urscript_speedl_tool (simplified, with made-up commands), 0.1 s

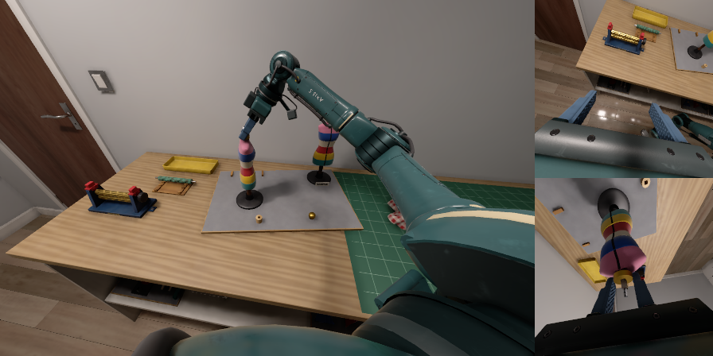R -71 227 521, -55 83 4, -6 0 -100, 30. L -587 211 71, 7 78 62, 99 -1 -11, 92. Base. Head -28 38. Camera 525, 0 61 79, 100 0 0

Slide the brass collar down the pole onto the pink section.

right: speedl(in_tool([0.004, 0.000, 0.007, 0.00, 0.00, 0.00]), a=5)
right: rq_move(196)
left: speedl(in_tool([0.000, 0.000, 0.000, 0.00, 0.00, 0.00]), a=5)
left: rq_move(41)
set_base([0.000, 0.000, 0.00])
set_head([0.00, 0.00])
